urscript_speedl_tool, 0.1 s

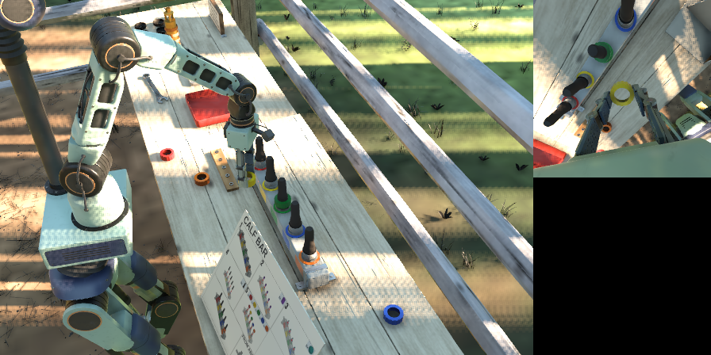R -111 1078 1261, -1 100 -1, -31 -1 -95, 47. Base. Camera 1268, -3 65 76, 100 5 0

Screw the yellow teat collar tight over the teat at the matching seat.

speedl(in_tool([0.085, -0.146, -0.076, -0.01, -0.03, -1.82]), a=5)
rq_move(177)
set_base([0.000, 0.000, 0.00])
